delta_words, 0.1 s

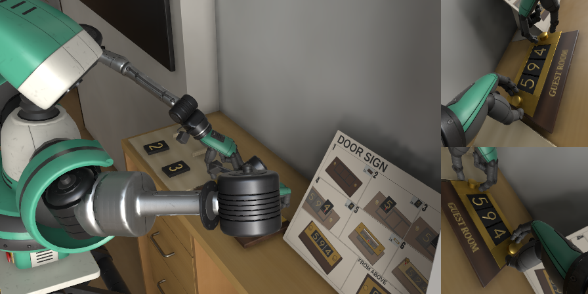R 82 840 1038, 1 100 0, 52 0 85, 37, tips 15 21 124, 24 73 126, 6 74 125, -10 41 66, -21 39 60. L -24 842 1223, -1 100 1, -99 -1 16, 38, tips 15 -20 124, 24 -73 125, 6 -73 126, -10 -40 66, -21 -39 60. Base. Camera 1701, -2 52 85, 100 4 0

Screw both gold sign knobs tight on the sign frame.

R right 1 near 1 ccw 14 tipleft 1t500501500i500500500m500500500r500500500l501500499 L right 1 up 1 ccw 16 close 1t500500500i500499500m500500500r500500500l500500500 B500500500
